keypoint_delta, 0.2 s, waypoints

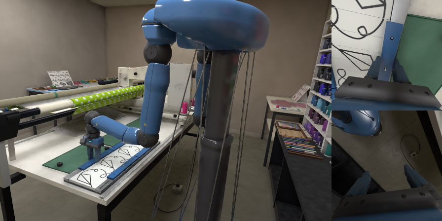R 324 493 1466, 0 100 0, -66 0 75, 94. L -353 533 976, 0 100 0, -92 0 39, 36. Base. Camera 1422, 1 25 97, 100 -5 0

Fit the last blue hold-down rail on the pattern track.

R500501499499500502499498502 L499501500497500502506499498 B500500500
